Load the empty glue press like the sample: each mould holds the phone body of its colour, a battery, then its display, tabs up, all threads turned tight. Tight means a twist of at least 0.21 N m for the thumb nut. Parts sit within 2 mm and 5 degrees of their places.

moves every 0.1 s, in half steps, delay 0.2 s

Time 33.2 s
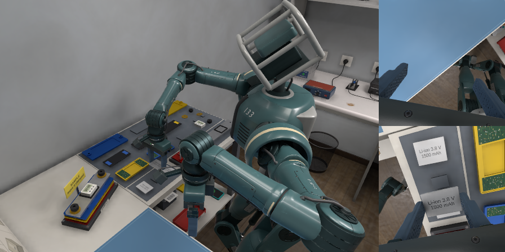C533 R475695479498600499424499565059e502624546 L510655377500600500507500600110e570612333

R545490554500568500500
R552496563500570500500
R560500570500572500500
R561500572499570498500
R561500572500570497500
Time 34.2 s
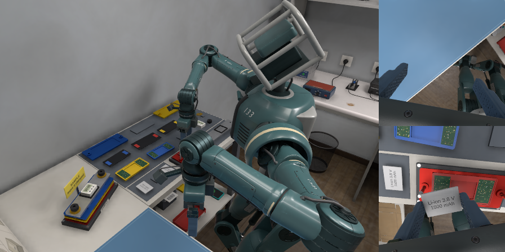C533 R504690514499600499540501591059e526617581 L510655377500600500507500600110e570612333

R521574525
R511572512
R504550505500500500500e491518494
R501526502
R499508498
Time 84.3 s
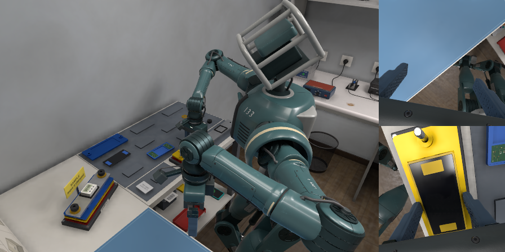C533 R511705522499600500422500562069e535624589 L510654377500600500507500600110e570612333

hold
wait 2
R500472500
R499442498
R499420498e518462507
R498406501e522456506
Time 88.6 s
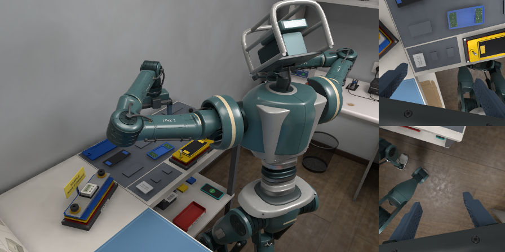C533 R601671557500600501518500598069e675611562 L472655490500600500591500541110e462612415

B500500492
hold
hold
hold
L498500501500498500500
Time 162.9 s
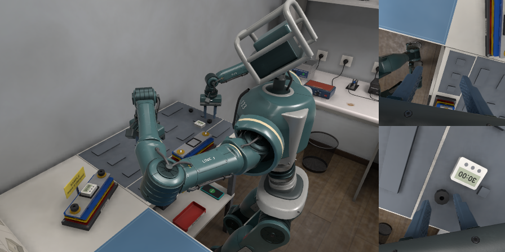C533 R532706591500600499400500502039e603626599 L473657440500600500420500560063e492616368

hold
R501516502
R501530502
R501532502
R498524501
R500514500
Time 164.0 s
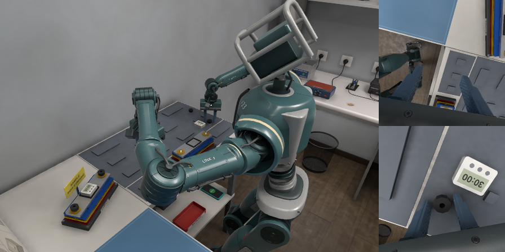C533 R532713591500600500400500503039e601628600 L473657440500600500420500560063e491616368

hold
hold
hold
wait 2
R500472500
R499442498e516482498
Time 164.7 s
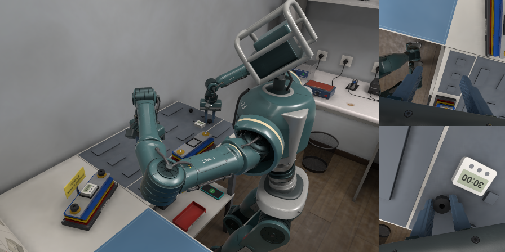C533 R532713591499600500400499503027e601628600 L473657440500600500420500560063e492616368

R494418489
R489410476499498498500
R483426460500486497500
R477450449502470499500
R474472442500450500500
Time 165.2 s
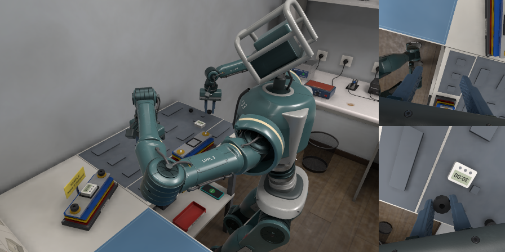C533 R530695588499600500400499501027e604624599 L473657440500600500420500560063e492616368

R474486437497436500500
R468494424497430500500e443482497
R462498409500430500500e424474492
R459500404501430502500
R460500405500430500500
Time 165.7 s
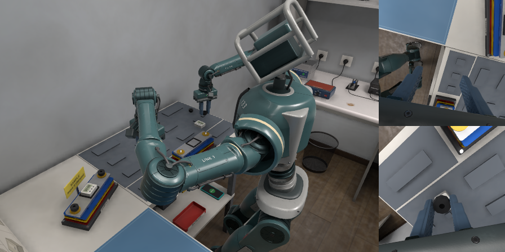C533 R522689569500600500414500448027e593619599 L473657440500600500420500560063e491615368

R460500405498432501500
R460502403498430501500
R460500403500430500500e406490457
R459500404500432500500e409492451
R460500405498432501500e414498444
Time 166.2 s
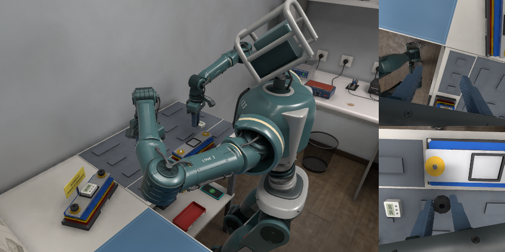C533 R511689542499600500466500406026e568616593 L473657440500600500420500560063e491615368

R460500405498430501500e419504441
R460498405500430500500e422506436
R461500407500432500500e430506432
R466502421500434500500e444504437
R474504437500440500500
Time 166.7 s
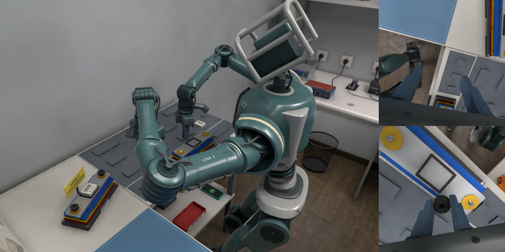C533 R500689515500600500532500405026e544615577 L473657440500600500420500560063e491615368

R482512456498464501500
R487518470498488501500
R492512483
hold
hold
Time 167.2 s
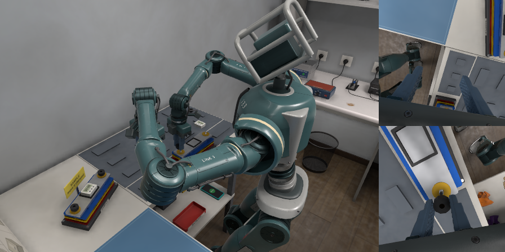C533 R494692501500600500563500422026e533618564 L473657440500600500420500560063e491615368

hold
R509502508500482500500
R516506515501466502500
R512508513500476500500
R504508505
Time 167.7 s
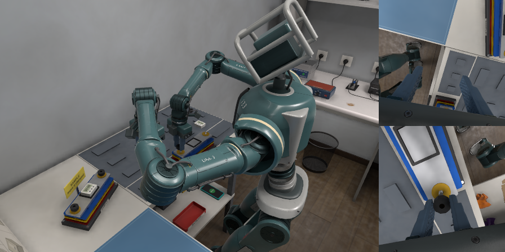C533 R495692502499600500570501428026e533618565 L473657440500600500420500560063e492615368

R500510500
R500510500
R500510500
R500510500
hold
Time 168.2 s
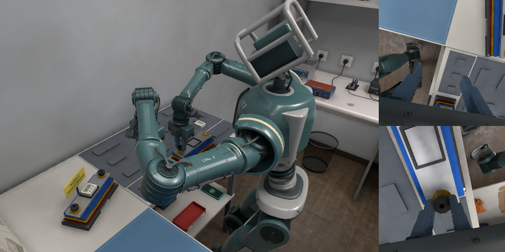C533 R496695503499600500575500433026e533620566 L473657440500600500420500560063e492615368

hold
R500504500500536500500
R500504500501572502500
R500504500500596500500
R498504501500608500500e498490494
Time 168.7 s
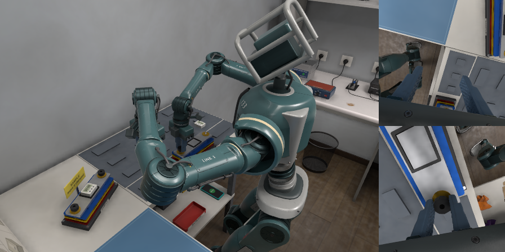C533 R497695503499600500561500421025e533620566 L473657440500600500420500560063e492615368

R498504501501612502500
R498504501501612502500
R498504501498612501500
R498502504498614501500
R498502504501614502500
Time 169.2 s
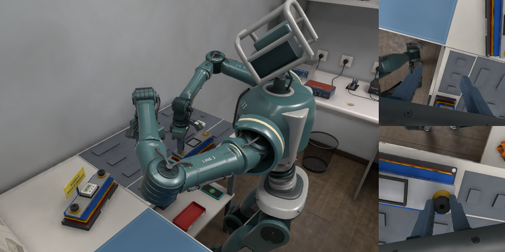C533 R497696503499600500466500406025e533618565 L473657440500600500420500560063e492616368

R498502504501614502500e499486496
R499502506500616503500
R499502506501614502500
R501502504500614500500
R501502504500614500500
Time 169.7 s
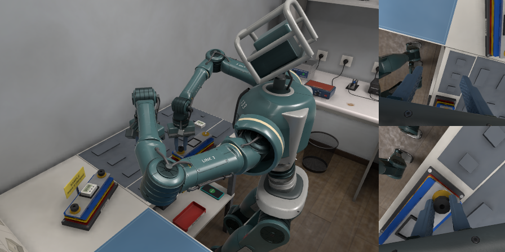C533 R496696502499600500401499485025e533616564 L473657439500600500420500560063e491615368

R502502506501612502500e500488497
R502502506501614502500
R504502505500614500500
R504502505500614500500e501484494
R504502505500612500500
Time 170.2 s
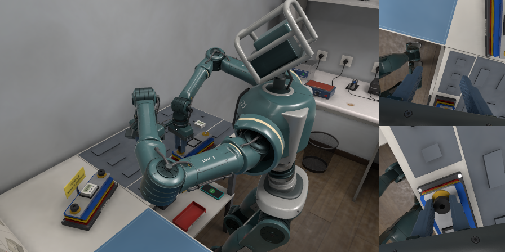C533 R496696503499600500439500579025e533615564 L473657440500600500420500560063e492615368

R505502504500614500500
R505502504500614500500
R504502502500612500500
R504502502500612500500e500482493
R504500502498612501500
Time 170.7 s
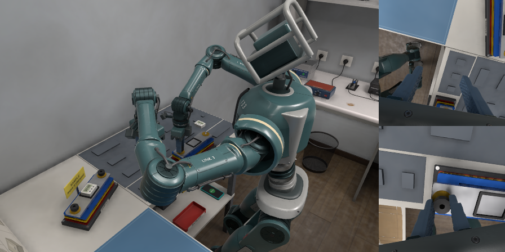C533 R496696503499600500540500592025e533611562 L473657440500600500420500560063e492616368

R503500500498612501500
R503500500498610501500
R503500500498602501500e500480487
R502500499498576501510
R502500499500512500500
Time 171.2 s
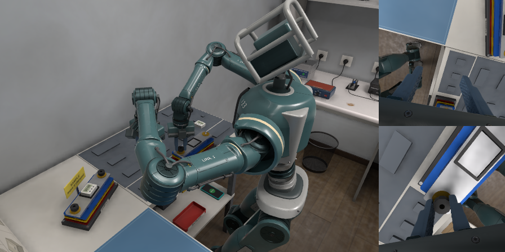C533 R496696503499600500599501511025e533607560 L473657440500600500420500560063e492615368

R500500500500444500500
R498500501500404500500
R500500500500388500500
R500500500500384500500
R500500500500382500500
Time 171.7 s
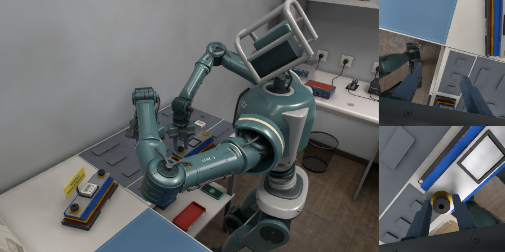C533 R496696503499600500592501539035e533607560 L473657440500600500420500560063e492615368

R500500500500384500500
R500500500502382499500
R500500500502380499500e500508503
R500500500500382500500
R500500500500384500500
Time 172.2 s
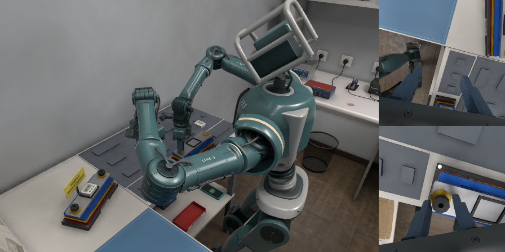C533 R496696503499600500504500600035e533612563 L473657440500600500420500560063e492615368

R500502500500382500500
R500502500500384500500
R500500500502384499500e499502498
R500500500502382499500
R499500498500382500500
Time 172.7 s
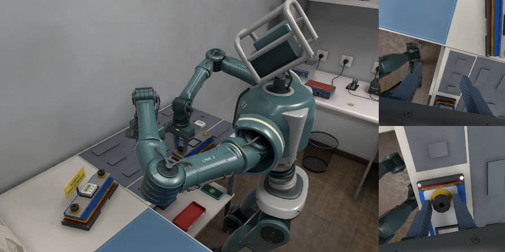C533 R497696503499600500412499548035e533616565 L473657440500600500420500560063e492615368

R500500500500384500500
R500500500502384499500
R500500500502382499500
R500500500500380500500e500502500
R500500500500384500500
